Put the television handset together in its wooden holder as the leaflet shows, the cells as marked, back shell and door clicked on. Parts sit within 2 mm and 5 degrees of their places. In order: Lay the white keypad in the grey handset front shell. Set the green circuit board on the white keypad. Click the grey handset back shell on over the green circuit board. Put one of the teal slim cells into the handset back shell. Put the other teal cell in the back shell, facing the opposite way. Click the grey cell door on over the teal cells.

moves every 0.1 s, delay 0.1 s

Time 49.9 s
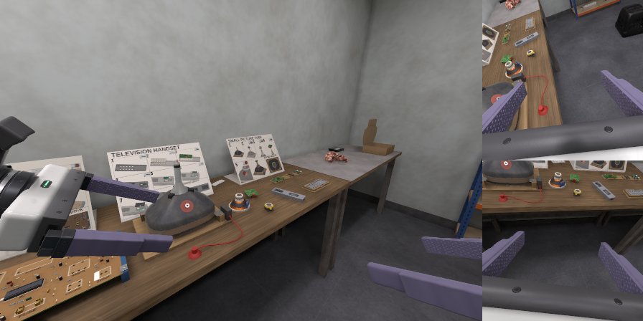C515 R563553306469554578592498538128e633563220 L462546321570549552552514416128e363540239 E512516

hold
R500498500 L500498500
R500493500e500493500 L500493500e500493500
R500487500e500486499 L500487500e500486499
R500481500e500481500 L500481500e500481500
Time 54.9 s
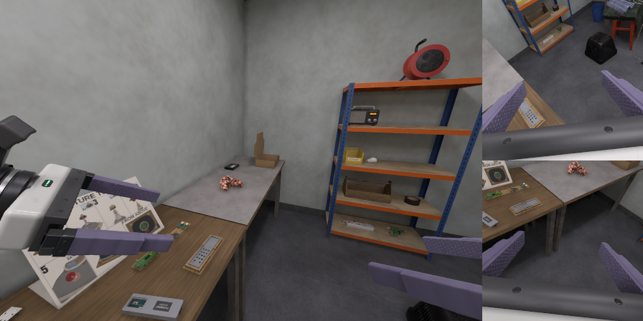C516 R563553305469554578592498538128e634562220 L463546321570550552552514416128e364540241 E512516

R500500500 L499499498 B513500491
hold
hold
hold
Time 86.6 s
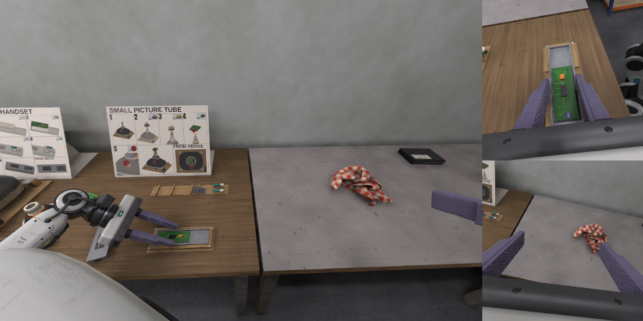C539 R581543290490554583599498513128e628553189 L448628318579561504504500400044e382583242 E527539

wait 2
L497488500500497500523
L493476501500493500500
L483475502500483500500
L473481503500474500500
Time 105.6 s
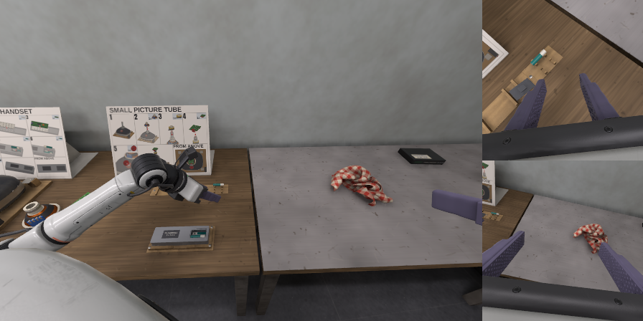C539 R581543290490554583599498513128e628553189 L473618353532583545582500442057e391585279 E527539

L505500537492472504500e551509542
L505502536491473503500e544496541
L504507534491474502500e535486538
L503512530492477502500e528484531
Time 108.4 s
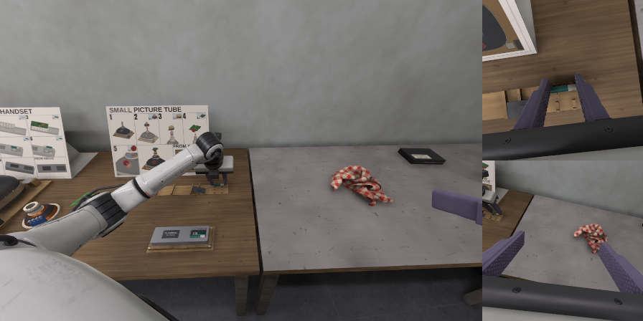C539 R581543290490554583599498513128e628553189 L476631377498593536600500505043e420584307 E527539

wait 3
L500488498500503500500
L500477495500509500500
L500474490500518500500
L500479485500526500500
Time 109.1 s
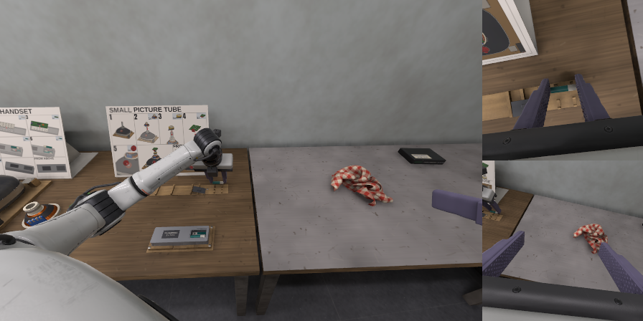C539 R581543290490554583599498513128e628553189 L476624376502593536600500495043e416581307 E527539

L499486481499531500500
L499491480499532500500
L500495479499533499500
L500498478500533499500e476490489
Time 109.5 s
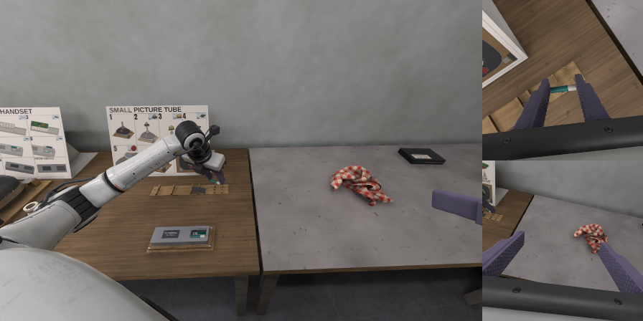C539 R581543290490554583599498513128e628553189 L475619369515593533590501456043e406577305 E527539

L499499478500533500500e480491490
L498500478499533500500
L498500478499533500500
L498501478500533500500
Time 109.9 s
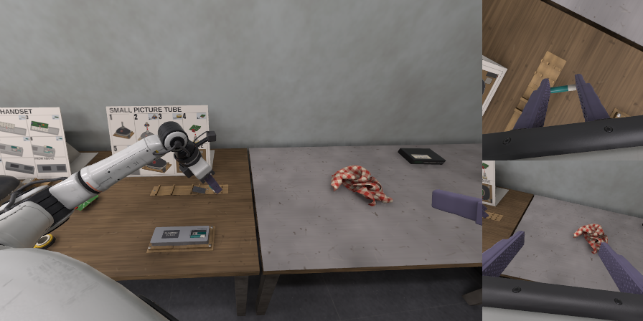C539 R581543290490554583599498513128e628553189 L475618358530593519552500415043e395571300 E527539

L498500478500533500500
L497500478499533500500
L496500477499533500500
L496500477500534500500
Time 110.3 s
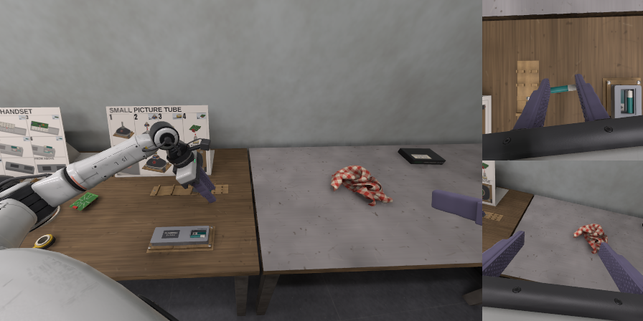C539 R581543290490554583599498513128e628553189 L474618348536593502505500400043e392568299 E527539

L496500477500534500500
L496500477500533500500
L495500477500533500500
L494500478500533501500
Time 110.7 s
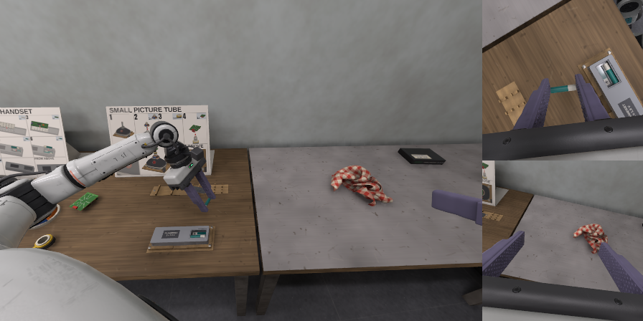C539 R581543290490554583599498513128e628553189 L472618339533593487462500408043e393567300 E527539

L494501478500533501500
L494501479499533500500
L494501479499533500500
L494502479500533500500e508499508
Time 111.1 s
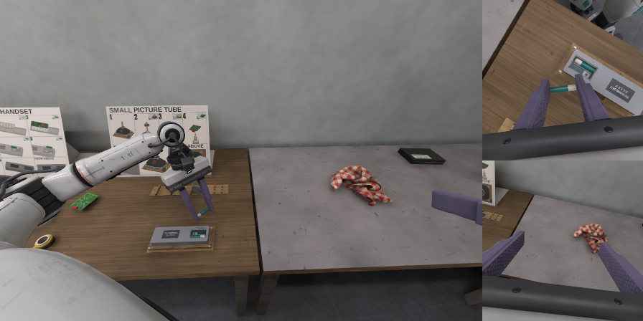C539 R581543290490554583599498513128e628553189 L470618329523593472422500438043e396568303 E527539

L494503480500531500500e505492509
L494504483500528500500e505492508
L495508487500523500500e505498505
L497510491500517500500
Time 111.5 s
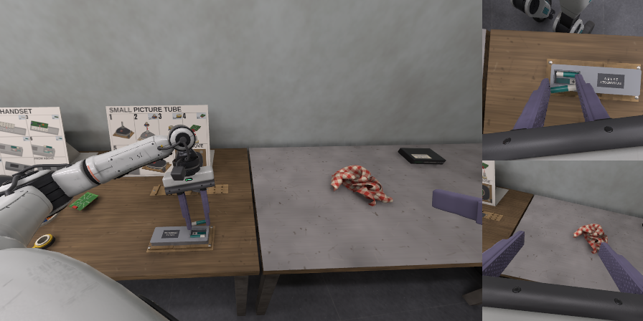C539 R581543290490554583599498513128e628553189 L467620320506593465401500484043e399566307 E527539

L499507495500509500500
hold
hold
hold
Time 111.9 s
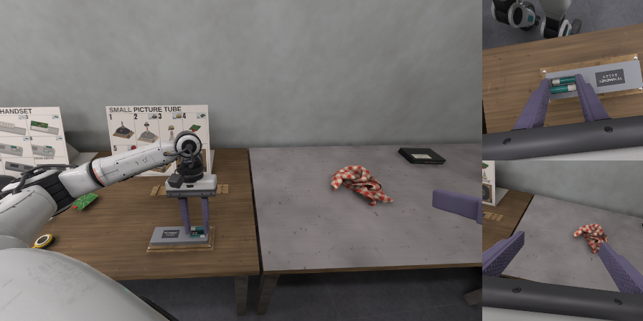C539 R581543290490554583599498513128e628553190 L467622318502593464400500496043e400566307 E527539

L500503500
L499506500
L500506500
L500505500
hold
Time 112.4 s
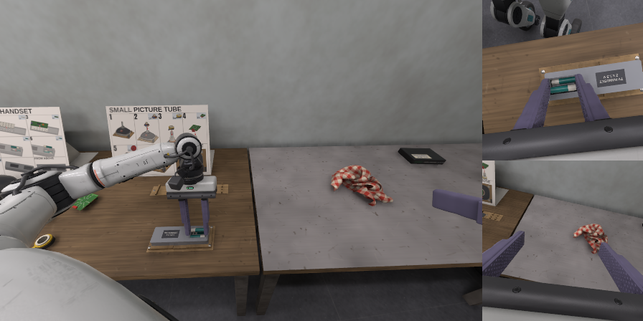C539 R581543290490554583599498513128e628553190 L467624318502593464400500496043e400567306 E527539

L500501500500500500510
L500500500500500500509
hold
hold
hold
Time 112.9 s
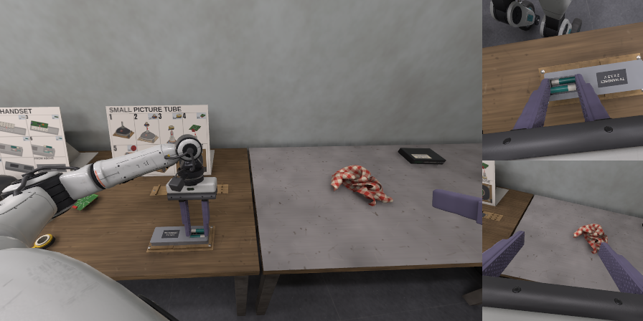C539 R581543290490554583599498513128e628553190 L467625318502593464400500496043e400567306 E527539

hold
hold
hold
L500491505499496500500
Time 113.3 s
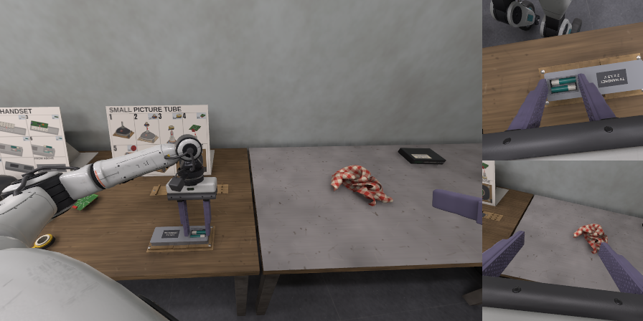C539 R581543290490554583599498513128e628553190 L467625318502593464400500496052e400567306 E527539

L499482510498491500500e497489503
L498483517497484500500e494484503
L497489524496478499474
L497494528495474498500
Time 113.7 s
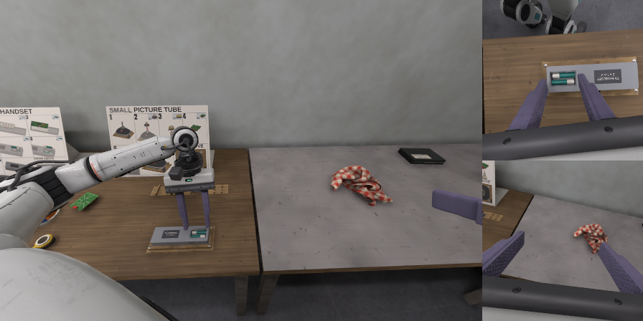C539 R581543290490554583599498513128e628553189 L466619324508592462402500478052e398562307 E527539

L497497529494473498500
L496499530495473498500
L496500531496473497500
L496500531496473496500
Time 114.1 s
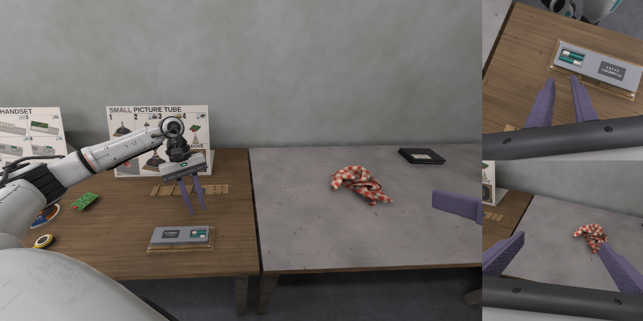C539 R581543290490554583599498513128e628553189 L465618335525589461416500445026e396562306 E527539

L496499531497473496500
L496500531497473496500
L496500531498473495500
L495501531498473495500
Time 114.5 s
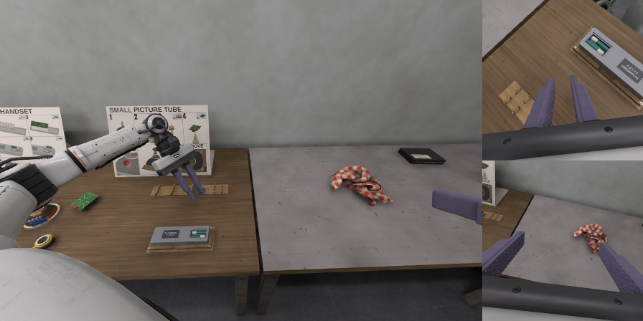C539 R581543290490554583599498513128e628553189 L462618350547584472450500414026e393560304 E527539

L494502531498473495500
L495507529499475495500
L495511526500477496500
L497517518500483497500
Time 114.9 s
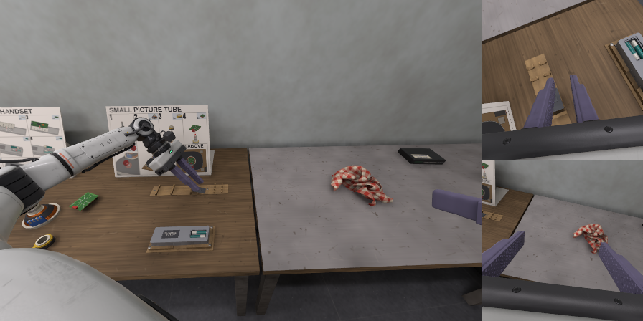C539 R581543290490554583599498513128e628553189 L460619362559580489482499402026e390560301 E527539

L498519511501491498500
L500513505501496499500
hold
hold
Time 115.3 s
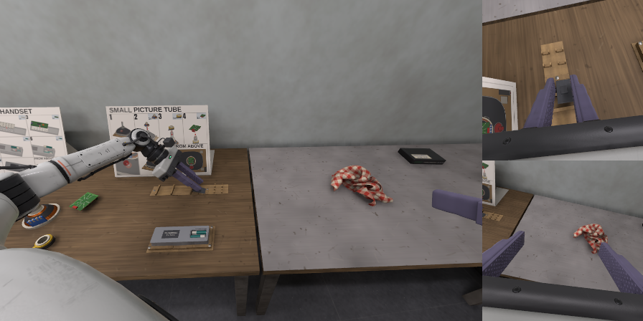C539 R581543290490554583599498513128e628553189 L459626368563578500500500400026e389561299 E527539

hold
L500504500
L500508500
L501508500500499500500
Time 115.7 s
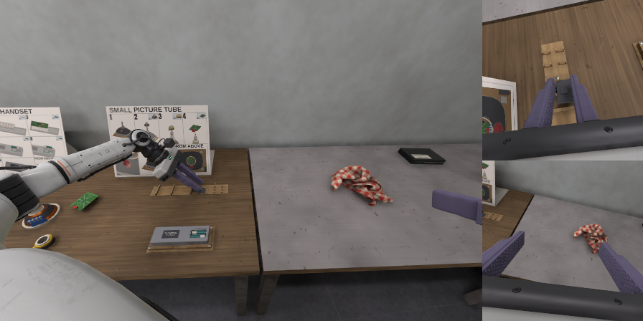C539 R581543290490554583599498513128e628553189 L459627368563578500500500400026e389562299 E527539

L501506500
hold
L500501500
L500500500500500500480
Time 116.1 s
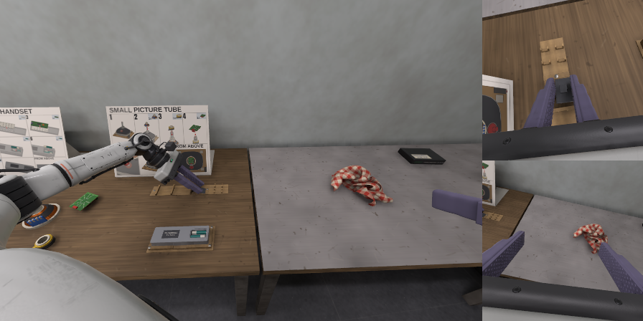C539 R581543290490554583599498513128e628553189 L460629368563578501501500400026e389563299 E527539

hold
hold
hold
hold
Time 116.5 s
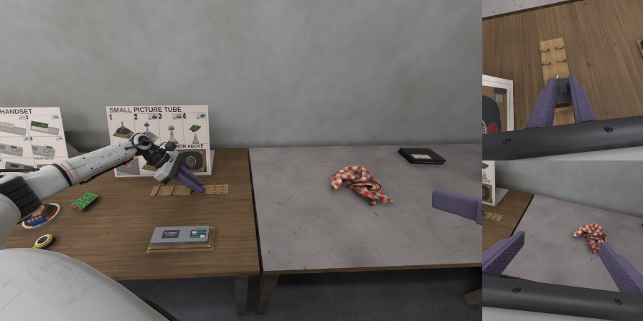C539 R581543290490554583599498513128e628553189 L460629368563578501501500400012e389563299 E527539

L500501500
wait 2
L500489498
L501477493500500499500
L503471480500499496500
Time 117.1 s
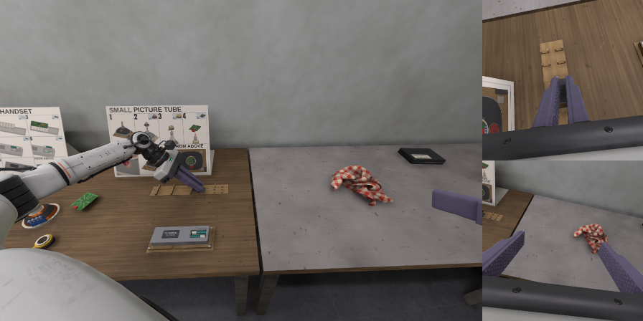C539 R581543290490554583599498513128e628553189 L460626367563578501501500400012e389562298 E527539

L506475464500499493500
L509484453500500491500
L511493447499500490500
L511498445499500490500
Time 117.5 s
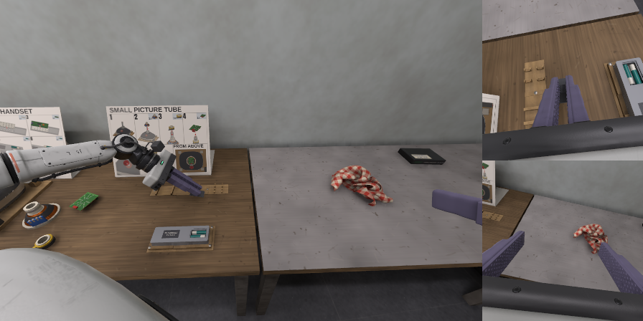C539 R581543290490554583599498513128e628553189 L463617350570571502502501400012e378546291 E527539

L509500445499499490500
L507502449500499491500
L506504454500499492500
L505509465500499494500
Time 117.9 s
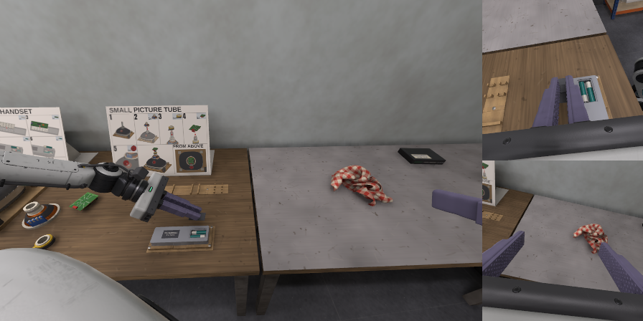C539 R581543290490554583599498513128e628553189 L467618325580560503504500400012e376524286 E527539

L504512478500500496500
L502509489
hold
hold
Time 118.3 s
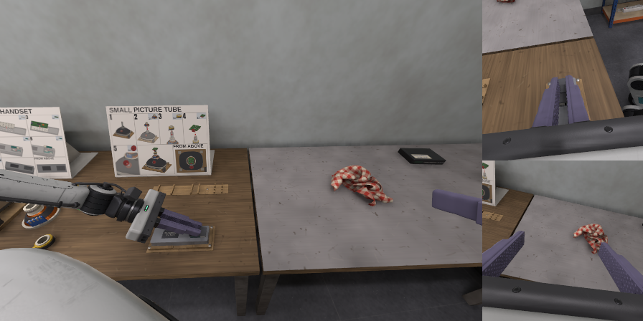C539 R581543290490554583599498513128e628553189 L468621319582557503504500400012e375526285 E527539

hold
L500503501
L500506501
L500507500
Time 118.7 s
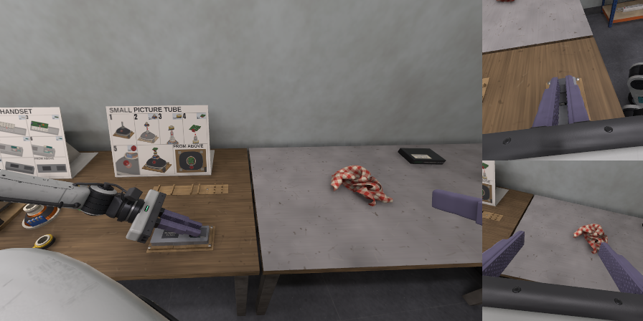C539 R581543290490554583599498513128e628553189 L468622319582557503504500400012e375526285 E527539

L499505500
hold
hold
L500504500
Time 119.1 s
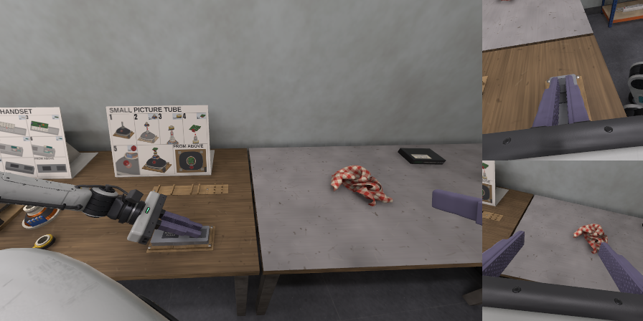C539 R581543290490554583599498513128e628553189 L468623319582557503504500400012e375528285 E527539

L500507500
L499508500
L499510500
L499511500
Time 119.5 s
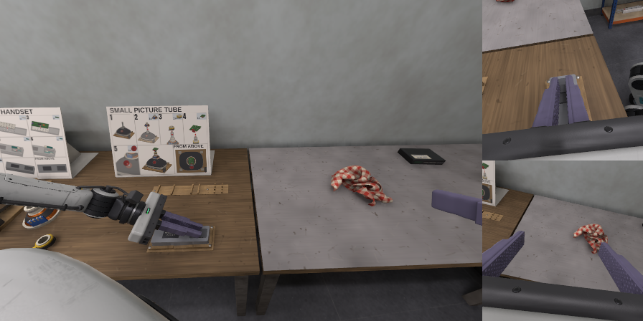C539 R581543290490554584599498513128e628553190 L468624320583555503504500400012e375530286 E527539

hold
hold
L499506500
L499503500
L499500500
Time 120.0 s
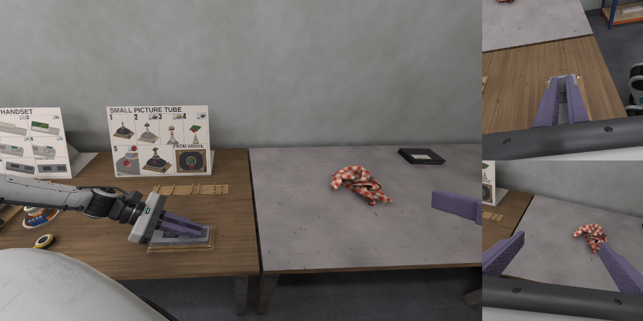C539 R581543290490554584599498513128e628553190 L468624319583556503504500400012e375529286 E527539

L499498500
L500497500
hold
hold
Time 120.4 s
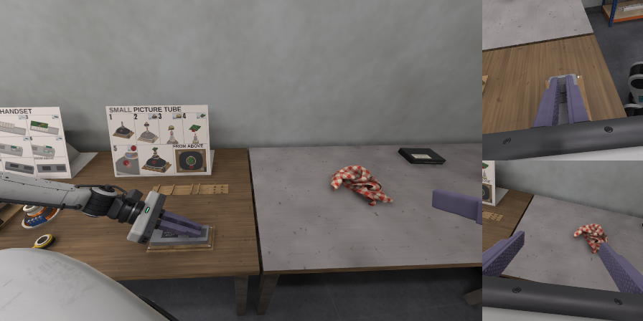C539 R581543290490554583599498513128e628553189 L468623319582557503504500400012e375528285 E527539

hold
L500502500
L500503500500500500510
L500503500
hold
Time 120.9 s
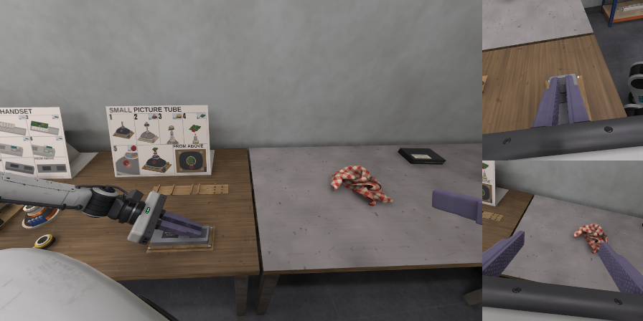C539 R581543290490554583599498513128e628553189 L468624319582557503504500400012e375529286 E527539

hold
hold
hold
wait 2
L496491498
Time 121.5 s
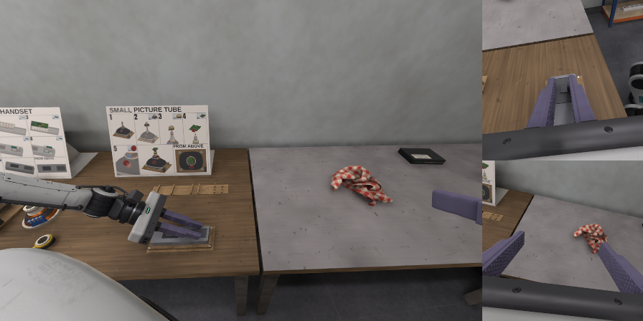C539 R581543290490554583599498513128e628553189 L468624319582557503504500400022e375529286 E527539

L491480496500500500540
L483471492500500500540
L475467489500500500540
L471468487500500500540
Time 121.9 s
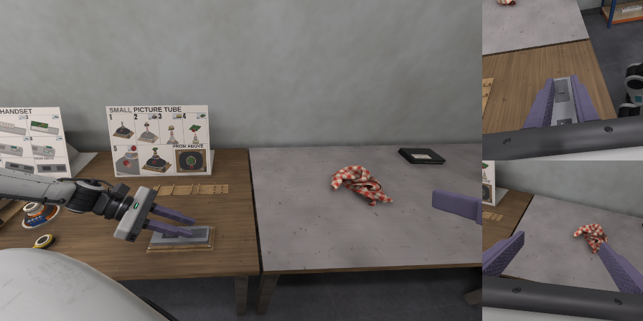C539 R581543290490554583599498513128e628553189 L463614317582557503504500400038e375519282 E527539

L471471487500500499520
L476477489
L483484492
L491492495
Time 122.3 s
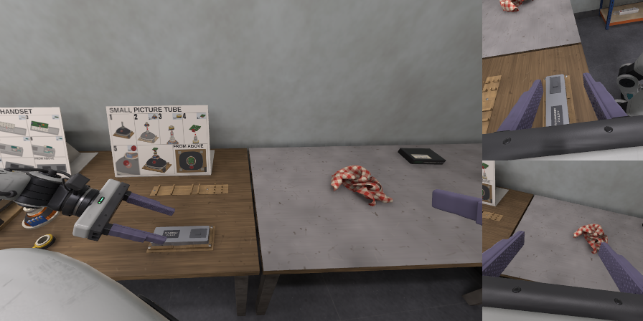C539 R581543290490554583599498513128e628553189 L451602311582557504505500400069e377502270 E527539

hold
L500500500
hold
hold
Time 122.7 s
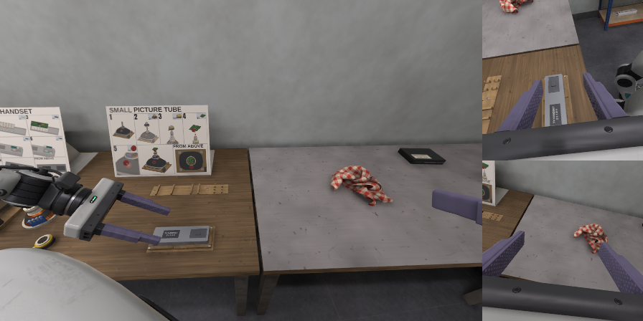C539 R581543290490554583599498513128e628553189 L450601311582556504504500400069e378501269 E527539

hold
hold
hold
hold
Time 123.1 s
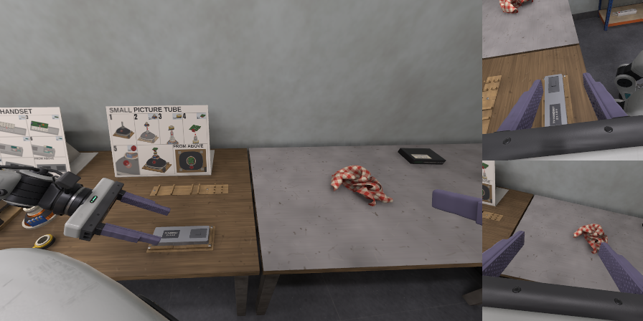C539 R581543290490554583599498513128e628553189 L450601311582556504504500400069e378501270 E527539

hold
hold
hold
hold
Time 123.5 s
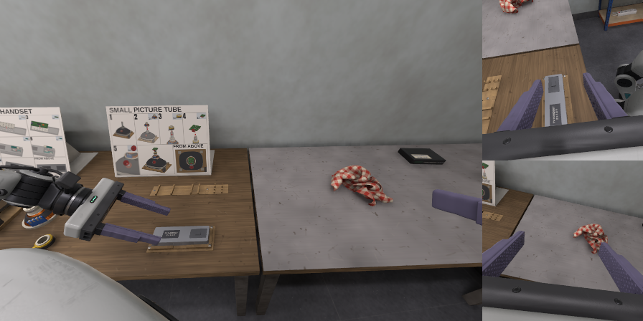C539 R581543290490554583599498513128e628553189 L450601311582556504504500400069e378501270 E527539

done
